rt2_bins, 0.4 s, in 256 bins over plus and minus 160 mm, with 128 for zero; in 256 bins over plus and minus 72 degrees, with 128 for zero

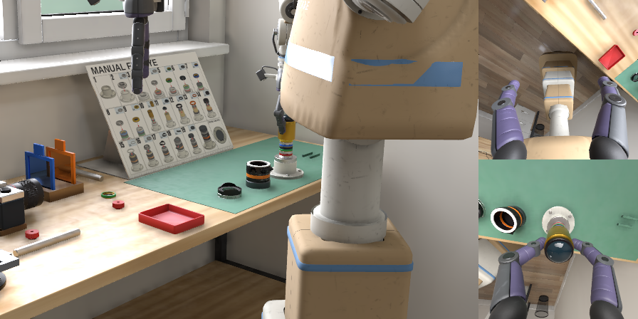R 30 -672 126, 0 -1 -100, -51 -86 1, 36, tips 0 -26 145, 0 27 146. L 347 -13 351, 0 0 -100, 0 -100 0, 126, tips 0 75 146, 0 -74 147. Base. Camera 260 1179 546, -6 -96 -26, -100 5 3

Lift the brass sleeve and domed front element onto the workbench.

0 162 142 141 128 128 128 211 128 128 128 128 128 128 128 128 128 128 128 128 0 128 128 128 128 128 128 128 128 128
